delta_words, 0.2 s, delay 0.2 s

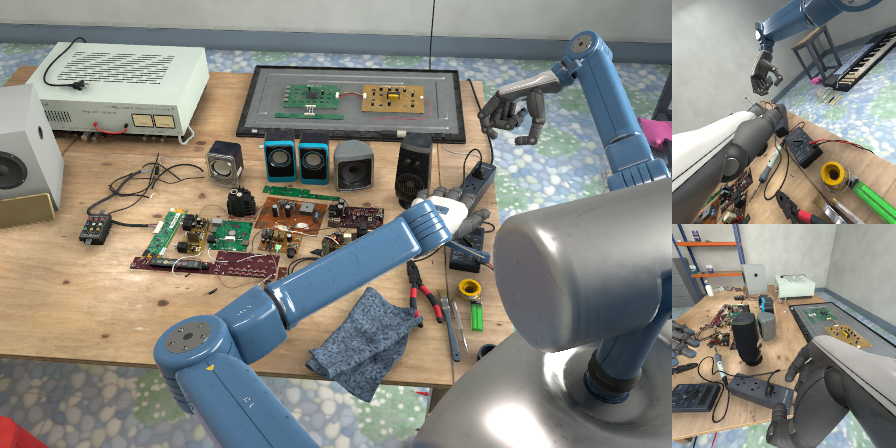R 398 995 1289, -24 83 -50, -86 6 51, 24, tips 24 35 155, 24 99 157, 9 62 105, -14 57 94, -30 56 85. L 216 1029 954, 6 99 16, -36 17 -92, 42, tips 79 -148 105, 38 -203 137, 6 -217 145, -25 -206 138, -57 -175 121. Camera 1575, -1 70 71, 100 2 0

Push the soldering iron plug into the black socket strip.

R down 1 away 1 tipaway 0 open 1t500500500i500500500m500500500r500500499l500500500 L left 3 up 5 near 7 tipnear 1 close 1t501500500i500500500m500500500r500500500l500501500
